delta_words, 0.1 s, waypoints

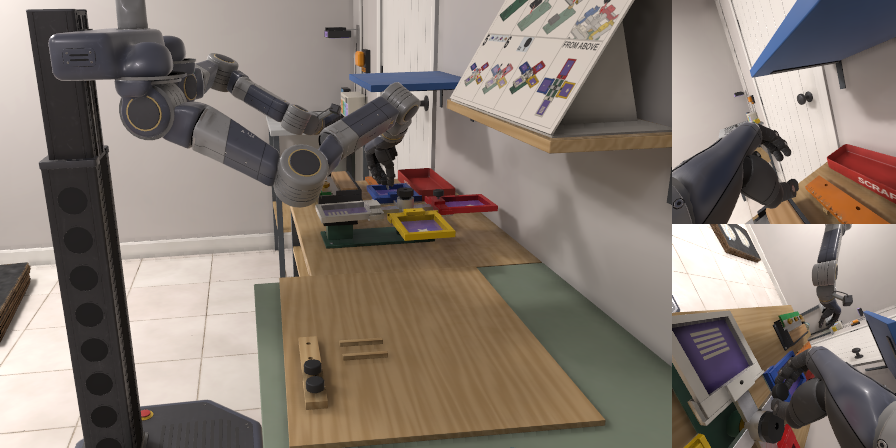R 111 377 1518, 24 95 20, -50 -5 87, 18, tips 15 29 124, 24 62 125, 7 63 125, -10 43 56, -22 42 51. L 29 359 1939, 55 75 37, -15 53 -84, 33, tips 15 -23 124, 24 -71 125, 7 -71 125, -10 -41 66, -21 -39 60. Base. Camera 517, -1 31 95, 100 2 0

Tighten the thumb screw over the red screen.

R left 27 down 9 near 20 tipnear 10 ccw 6 tipleft 11 close 15t502514496i498491497m499496498r500500500l501498501 L right 0 tipaway 0 close 1t500499500i500501500m500501500r500500500l500500500 B500500500
